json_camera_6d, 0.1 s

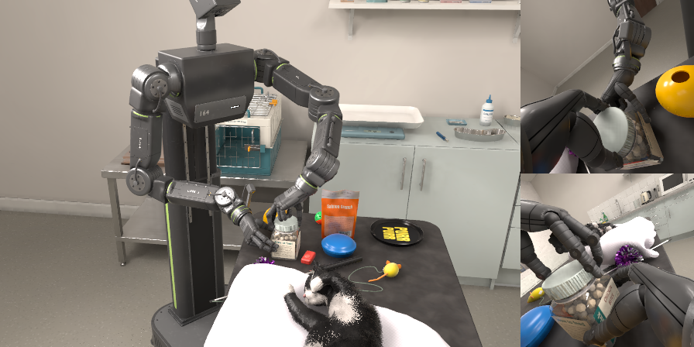R 46 189 1431, 89 45 1, -19 39 -90, 69, tips 13 -2 105, 20 80 105, 5 79 105, -8 35 47, -18 35 43. L 71 138 1404, 1 92 40, 99 -6 10, 61, tips 5 -4 104, 22 -79 107, 7 -75 105, -8 -34 52, -17 -33 47. Camera 783, -1 -92 -40
{"right": {"position": [0.046, 0.189, 1.431], "rotation": [0.408, -0.803, -0.434, -0.186, 0.392, -0.901], "gripper": 0.069, "thumb": [0.013, -0.002, 0.105], "index": [0.020, 0.080, 0.105], "middle": [0.005, 0.079, 0.105], "ring": [-0.008, 0.035, 0.047], "little": [-0.018, 0.035, 0.043]}, "left": {"position": [0.071, 0.138, 1.404], "rotation": [-0.120, -0.395, 0.911, 0.993, -0.060, 0.105], "gripper": 0.061, "thumb": [0.005, -0.004, 0.104], "index": [0.022, -0.079, 0.107], "middle": [0.007, -0.075, 0.105], "ring": [-0.008, -0.034, 0.052], "little": [-0.017, -0.033, 0.047]}}

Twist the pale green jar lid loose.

{"right": {"position": [0.046, 0.189, 1.432], "rotation": [0.409, -0.802, -0.435, -0.192, 0.390, -0.901], "gripper": 0.054, "thumb": [0.014, 0.030, 0.104], "index": [0.019, 0.063, 0.106], "middle": [0.004, 0.059, 0.102], "ring": [-0.008, 0.036, 0.047], "little": [-0.018, 0.034, 0.044]}, "left": {"position": [0.072, 0.137, 1.403], "rotation": [-0.579, -0.324, 0.748, 0.815, -0.241, 0.527], "gripper": 0.046, "thumb": [0.019, -0.040, 0.098], "index": [0.019, -0.068, 0.108], "middle": [0.005, -0.058, 0.102], "ring": [-0.008, -0.034, 0.050], "little": [-0.017, -0.033, 0.045]}}
